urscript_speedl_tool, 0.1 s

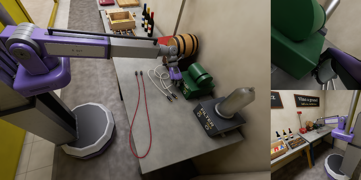R 296 665 550, 10 99 -4, 26 -6 -96, 11, tips 14 36 120, 23 65 123, 5 61 122, -8 30 71, -17 31 62. Base. Camera 1522, 1 80 59, 100 -1 0

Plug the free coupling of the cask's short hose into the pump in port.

speedl(in_tool([0.000, 0.000, 0.000, 0.00, 0.00, 0.00]), a=5)
rq_move(169)
set_thumb([0.002, -0.015, 0.004])
set_index([0.000, 0.000, 0.000])
set_middle([0.002, 0.012, 0.002])
set_ring([0.000, 0.000, 0.000])
set_little([0.000, 0.000, 0.000])
set_base([0.000, 0.000, 0.00])
